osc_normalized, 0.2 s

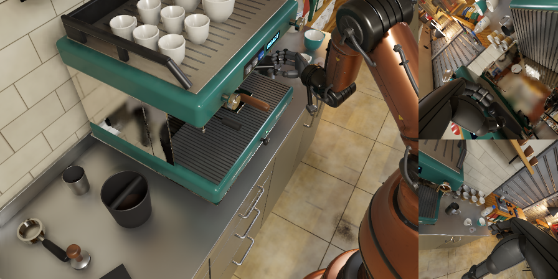R 475 36 559, 0 0 -100, 100 0 0, 81, tips 13 -10 103, 18 89 104, 3 90 105, -11 90 102. L 516 339 367, 51 85 -17, -86 51 0, 32, tips 13 -15 104, 17 -61 105, 3 -58 105, -11 -58 102. Camera -257 685 1020, 63 -12 -77, -21 -98 -2

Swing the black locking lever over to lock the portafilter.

[-0.001, 0.003, 0.000, 0.000, 0.000, 0.000, -1.00, 0.000, 0.000, 0.000, 0.000, 0.000, 0.000, 0.000, 0.000, 0.000, 0.000, 0.000, 0.000, -0.043, -0.165, 0.004, 0.000, 0.000, 0.000, -0.52, -0.001, 0.028, 0.001, 0.000, -0.031, 0.003, 0.000, -0.039, -0.001, 0.000, -0.045, 0.000]
